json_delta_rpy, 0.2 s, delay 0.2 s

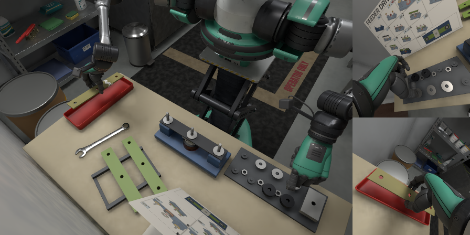R 484 -345 927, 8 0 -100, -3 -100 -1, 35, tips 14 22 124, 24 72 125, 7 72 126, -10 43 56, -22 42 51. L 407 375 953, -1 0 -100, -98 -19 1, 24, tips 17 -20 106, 16 -74 107, 6 -43 74, -10 -40 66, -21 -39 60. Base. Camera 772 282 1542, -46 -38 -80, -60 80 -3

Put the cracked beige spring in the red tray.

{"right": {"grip": 0.21, "thumb": {"thumb_x": 1.5, "thumb_y": -0.1, "thumb_z": 0.0}}}
